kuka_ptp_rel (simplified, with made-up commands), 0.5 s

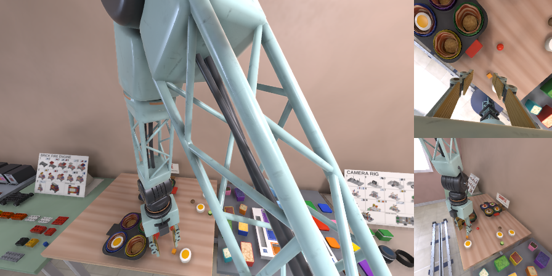R joints -50 31 132 3 16 13, 384 433 923, 0 2 -100, 56 -83 -2, 62. Torso joints 136. Base. Camera 72 221 1597, 89 11 -44, 12 -99 0

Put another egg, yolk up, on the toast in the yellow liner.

PTP_REL {A1 4.91, A2 -0.62, A3 6.57, A4 -0.03, A5 -6.04, A6 -6.04}
